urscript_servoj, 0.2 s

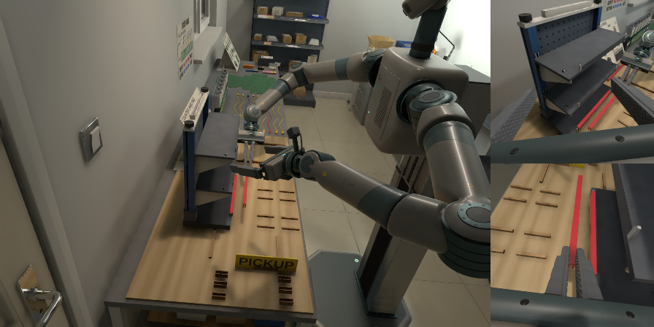R joints 61 50 -93 96 -59 38 -75, 555 -133 101, 0 76 -64, 100 1 1, 11. L joints 62 80 -77 135 52 -18 -146, 542 218 356, 61 -69 -39, -71 -70 13, 128. Torso joints 779. Base. Camera 550 1064 861, 1 -85 -53, -100 -6 7
servoj([1.0669, 0.8745, -1.6149, 1.6669, -1.0384, 0.6634, -1.3060]) # right
rq_move(233) # right
servoj([1.0754, 1.3881, -1.3464, 2.3632, 0.9069, -0.3065, -2.5509]) # left
rq_move(0) # left
set_torso([0.779])
set_base([0.000, 0.000, 0.0000])

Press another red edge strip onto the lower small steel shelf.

servoj([1.1824, 0.9434, -1.6389, 1.8040, -1.0573, 0.6893, -1.1862]) # right
rq_move(255) # right
servoj([1.0741, 1.3870, -1.3474, 2.3609, 0.9066, -0.3057, -2.5513]) # left
set_base([0.000, 0.000, 0.0004])
